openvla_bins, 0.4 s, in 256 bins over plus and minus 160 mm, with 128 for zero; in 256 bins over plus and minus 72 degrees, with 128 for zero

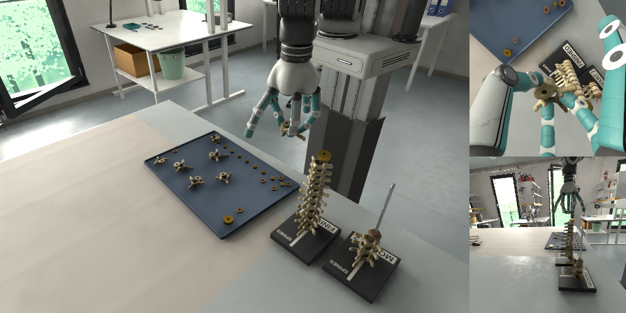R 120 -70 671, 2 81 59, 60 46 -65, 32, tips 0 -23 146, 89 -29 145, 14 20 146, -14 20 146, -91 -29 145. Base. Camera 626, -2 -81 -59

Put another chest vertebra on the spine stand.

169 152 97 128 151 145 27 128 128 128 128 128 128 128 128 128 128 128 128 128 128 128 128 128 128
